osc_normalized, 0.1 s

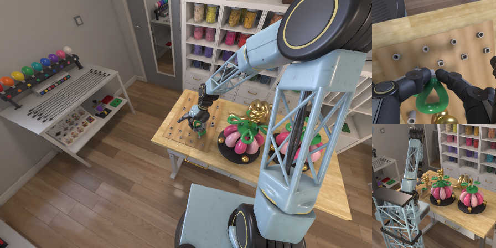R 532 286 128, -11 19 -97, 44 89 13, 4, tips 0 -16 175, 30 100 174, 0 11 178, -30 104 172. Base. Camera 12 220 848, 59 14 -79, 22 -97 0

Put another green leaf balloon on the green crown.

[-0.036, -0.065, 0.120, 0.002, -0.005, -0.137, 1.00, 0.000, 0.013, -0.006, 0.000, 0.000, 0.000, 0.000, -0.013, -0.006, 0.000, 0.000, 0.000, 0.000, 0.000, 0.000]
